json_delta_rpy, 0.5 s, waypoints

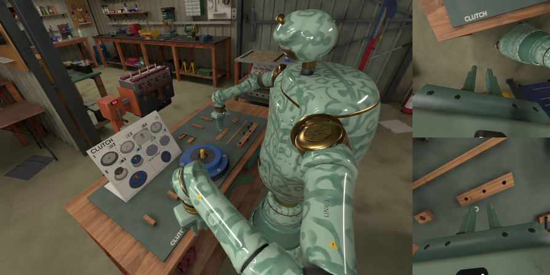R 358 -418 57, 0 0 -100, 59 81 1, 25. L 347 349 208, 1 0 -100, -79 -62 0, 21. Base. Camera 249 629 750, 16 -79 -59, -99 -14 -7

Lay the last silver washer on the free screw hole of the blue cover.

{"right": {"position": {"x": 1.6, "y": -23.6, "z": -5.5}, "rotation": {"roll": -0.4, "pitch": 0.3, "yaw": 0.5}}, "left": {"position": {"x": 0.2, "y": 0.1, "z": -0.2}}, "base": {"forward": 0.0, "left": -0.1, "turn_left": 0.0}}
